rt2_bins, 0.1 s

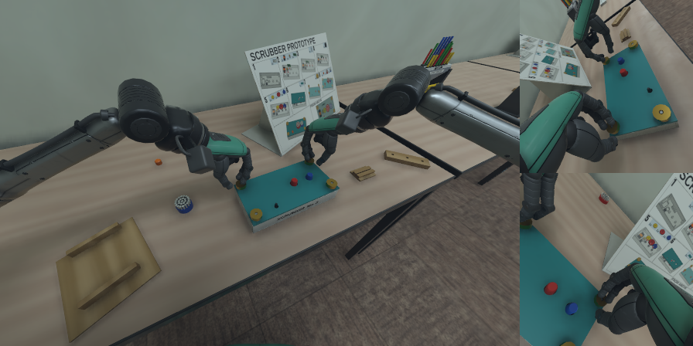R 587 -144 70, -1 -1 -100, 79 61 -1, 16, tips 15 32 124, 24 64 126, 6 62 125, -10 40 66, -21 39 60. L 506 56 71, -1 0 -100, -66 75 0, 16, tips 15 -31 124, 24 -62 125, 6 -63 125, -10 -40 66, -22 -39 60. Base. Head 0 26. Camera 244 0 369, 69 0 -72, 0 -100 0

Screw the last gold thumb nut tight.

0 130 127 128 128 128 166 212 128 128 128 128 128 128 128 128 128 128 128 128 128 128 128 128 127 128 129 128 149 212 128 128 128 128 128 128 128 128 128 128 128 128 128 128 128 128 128 128 128 128
